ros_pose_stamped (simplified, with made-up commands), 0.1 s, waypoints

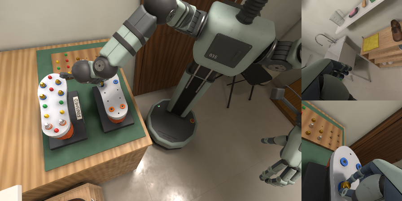R 426 -437 191, 1 0 -100, -99 -15 -1, 4, tips 14 29 104, 13 53 105, 6 37 53, -8 36 46. L 546 135 379, 0 0 -100, -100 0 0, 81, tips 13 10 103, 18 -89 104, 3 -89 105, -11 -90 102. Base. Camera 750 -158 737, -53 -8 -84, -38 91 15
right_pose: {position: {x: 0.4264, y: -0.4369, z: 0.1908}, orientation: {x: -0.757, y: 0.654, z: -0.002, w: 0.003}}
right_gripper: {position: 0.0036}
right_thumb: {thumb_x: 0.0141, thumb_y: 0.0288, thumb_z: 0.1043}
right_index: {index_x: 0.0129, index_y: 0.0525, index_z: 0.1054}
right_middle: {middle_x: 0.0055, middle_y: 0.0374, middle_z: 0.0529}
right_ring: {ring_x: -0.0084, ring_y: 0.0361, ring_z: 0.0464}
left_pose: {position: {x: 0.5459, y: 0.1355, z: 0.3794}, orientation: {x: 0.707, y: -0.707, z: -0.001, w: 0.000}}
left_gripper: {position: 0.0806}
left_thumb: {thumb_x: 0.0126, thumb_y: 0.0103, thumb_z: 0.1033}
left_index: {index_x: 0.0178, index_y: -0.0890, index_z: 0.1043}
left_middle: {middle_x: 0.0033, middle_y: -0.0895, middle_z: 0.1053}
left_ring: {ring_x: -0.0106, ring_y: -0.0901, ring_z: 0.1021}
base: {forward: 0.0000, left: 0.0000, turn_left: 0.000}

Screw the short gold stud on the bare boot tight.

right_pose: {position: {x: 0.4264, y: -0.4369, z: 0.1908}, orientation: {x: -0.590, y: 0.807, z: 0.002, w: 0.004}}
right_gripper: {position: 0.0000}
right_thumb: {thumb_x: 0.0141, thumb_y: 0.0377, thumb_z: 0.1013}
right_index: {index_x: 0.0139, index_y: 0.0435, index_z: 0.1024}
right_middle: {middle_x: 0.0055, middle_y: 0.0374, middle_z: 0.0528}
right_ring: {ring_x: -0.0084, ring_y: 0.0352, ring_z: 0.0472}
left_pose: {position: {x: 0.5460, y: 0.1353, z: 0.3796}, orientation: {x: 0.707, y: -0.707, z: 0.000, w: 0.000}}
base: {forward: -0.0002, left: -0.0004, turn_left: 0.000}
